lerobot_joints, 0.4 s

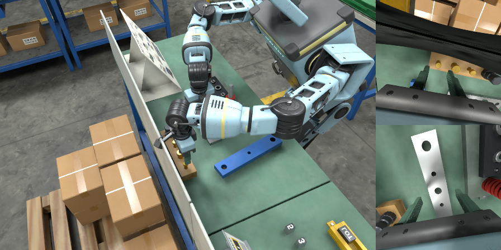R joints 130 -1 -104 76 -75 79 -24, 505 67 911, -1 0 -100, -99 -14 1, 81. L joints 131 35 -102 64 101 -89 35, 637 302 959, 0 0 -100, 12 -99 0, 43. Torso joints 382. Base. Camera 744 922 1811, -14 -66 -74, -96 28 -7
{"right_j1.pos": 129.9, "right_j2.pos": -1.1, "right_j3.pos": -104.1, "right_j4.pos": 75.9, "right_j5.pos": -75.2, "right_j6.pos": 79.4, "right_j7.pos": -23.7, "right_grip.pos": 74, "left_j1.pos": 130.5, "left_j2.pos": 35.2, "left_j3.pos": -102.3, "left_j4.pos": 64.4, "left_j5.pos": 100.9, "left_j6.pos": -89.4, "left_j7.pos": 34.9, "left_grip.pos": 39, "t1.pos": 382.3, "forward.pos": 0.0, "left.pos": 0.0, "turn_left.pos": 0.0}

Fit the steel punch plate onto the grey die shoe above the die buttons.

{"right_j1.pos": 129.4, "right_j2.pos": -1.1, "right_j3.pos": -104.5, "right_j4.pos": 76.1, "right_j5.pos": -75.8, "right_j6.pos": 78.7, "right_j7.pos": -23.4, "right_grip.pos": 74, "left_j1.pos": 129.9, "left_j2.pos": 35.1, "left_j3.pos": -102.3, "left_j4.pos": 64.2, "left_j5.pos": 100.6, "left_j6.pos": -88.9, "left_j7.pos": 34.5, "left_grip.pos": 39, "t1.pos": 382.3, "forward.pos": -0.1, "left.pos": 0.0, "turn_left.pos": 0.0}
